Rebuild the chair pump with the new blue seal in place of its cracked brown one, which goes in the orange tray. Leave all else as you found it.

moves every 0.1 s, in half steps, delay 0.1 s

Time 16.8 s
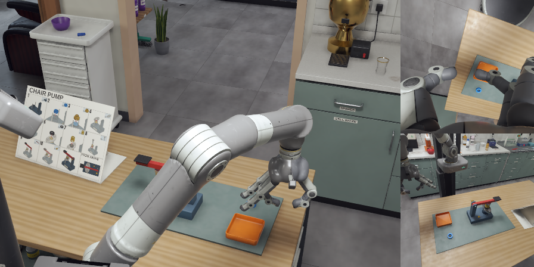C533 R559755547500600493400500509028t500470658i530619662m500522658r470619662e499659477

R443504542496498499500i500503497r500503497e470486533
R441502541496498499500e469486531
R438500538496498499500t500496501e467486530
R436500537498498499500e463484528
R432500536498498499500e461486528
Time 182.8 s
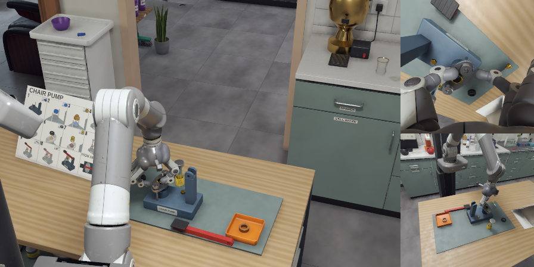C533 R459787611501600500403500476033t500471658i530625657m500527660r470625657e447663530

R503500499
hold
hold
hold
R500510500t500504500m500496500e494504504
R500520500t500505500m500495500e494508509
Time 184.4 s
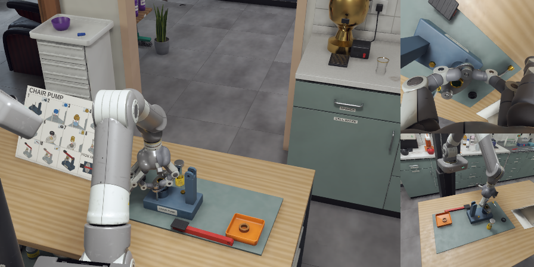C533 R459790611500600500402500478018t500477657i530616664m500518658r470616664e446664531

R499498502500538500500i500492505r500492505
R499498502502538501500i500492505r500492505
R499498502502538501500i500492505r500492505
R499498502500536500500i500492505r500492505
R499498502498524499500i500492504r500493504
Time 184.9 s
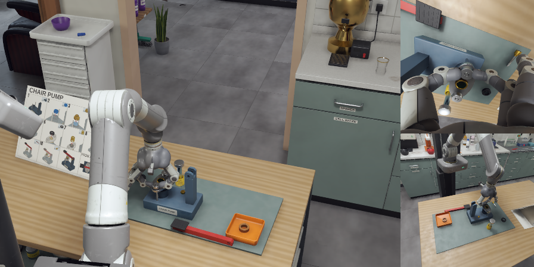C533 R459790611500600500401500513018t500477657i530604672m500518659r470604672e444665532

hold
hold
R499498502500516500500i500497501r500498501
R499498502500532500500
R499498502500538500500
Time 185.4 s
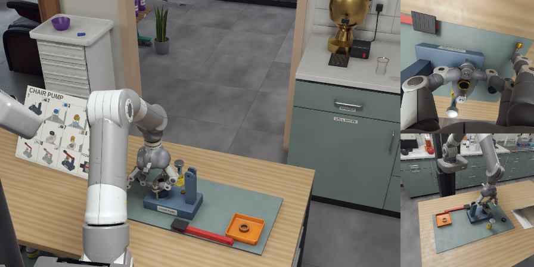C533 R459790611500600499405500531018t500477657i530595676m500518659r470598675e442665532

R499498502500538500500
R499498502501524498500
hold
R499498502500502500500
hold
R499498502500504500500
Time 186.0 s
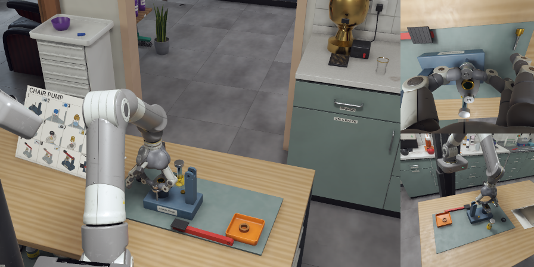C533 R459790611500600499412501547018t500477657i530595676m500518659r470598676e440665532

R499498502500518500500
R499498502500532500500
R499498502500538500500e481502503
R499498502500538500500
R499500502500524500500
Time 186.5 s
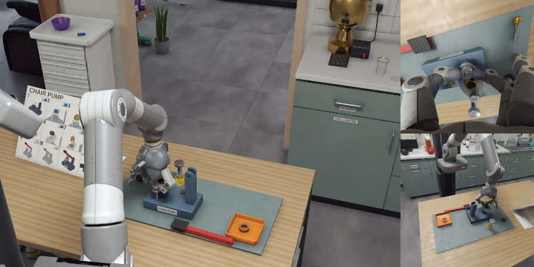C533 R459790611500600499427500568018t500477657i530595676m500518659r470598676e437666533

R499498502500510500500
hold
hold
R499498502500518500500
R501500503500536500500
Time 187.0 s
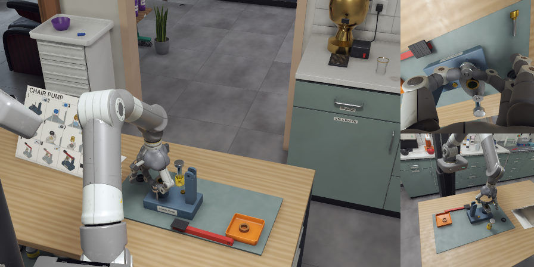C533 R459790611500600500433500574018t500477657i530595676m500519659r470598676e437666533

R501500503500540500500
R501498503500538500500
R499498502500526500500
hold
hold
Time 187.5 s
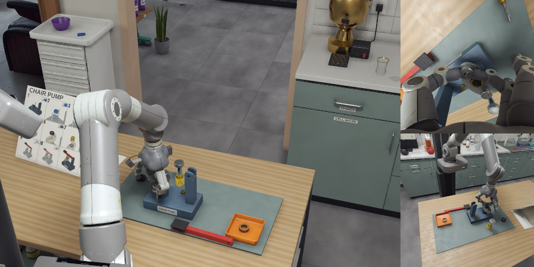C533 R459790612500600500453500588018t500477657i530595676m500519659r470598676e435666533

Rt500517491m500474484
R499496502t500506498m500490496
Rt500499500m500500501
R500496500t500498500m500501500
Rt500497499m500502499
R500496500500500500500t500497499m500503499
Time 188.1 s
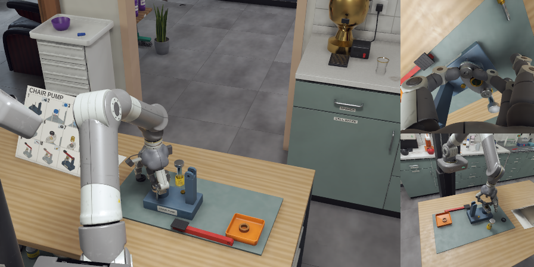C533 R459789612500600500454500589024t500474658i530595676m500521660r470598676e435666533

R502480505500488500500t500495499i500514493m500506499r500513492
R504468510500478500500t500497500i500520489m500506500r500520488
R506472511500472500500t500499500i500522486r500520487
R507484514500466500500t500500501i500515489m500501501r500513490
R505490515500466500500i500510492
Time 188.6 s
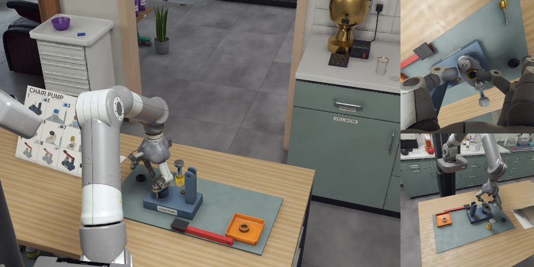C533 R460784614500600500439500579033t500470657i530616664m500527660r470618663e437665532

R507494514498466499500i500506495r500505496
R506496513500466500500i500504497
R507498514500466500500
R505498515500466500500i500501499r500505496
R505498515500466500500e505508509
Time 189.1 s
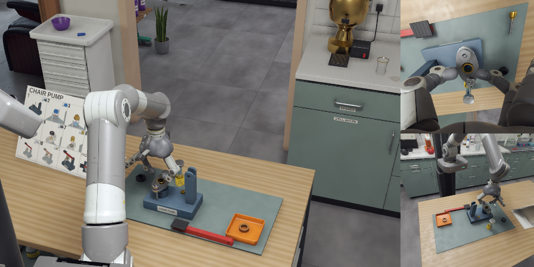C533 R462782618500600499416500554033t500470658i530625657m500527660r470621660e441666534

R505498515500466500500
R506500513500466500500
R507502514500466500500
R506502513500466500500
R505502515502468501500
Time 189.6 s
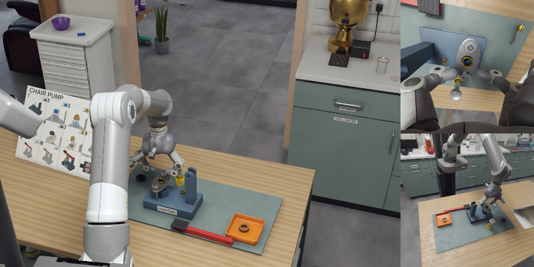C533 R464783622500600499403500523033t500470658i530624657m500527660r470624657e444669536

R505502515502468501500
R506504513500466500500
R507506514500466500500
R505506515500466500500
R505508515501466498500
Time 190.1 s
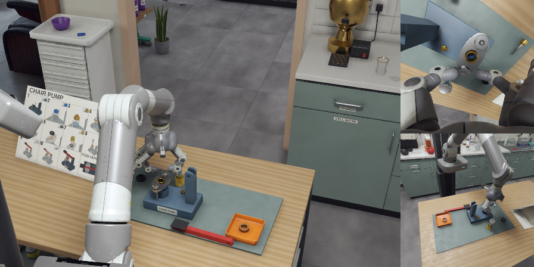C533 R465784626500600500400500490033t500470658i530625657m500527660r470624657e448671539

R506516513500468500500
R504522510500474500500
R504514506502486501500
hold
R500498500500500500500
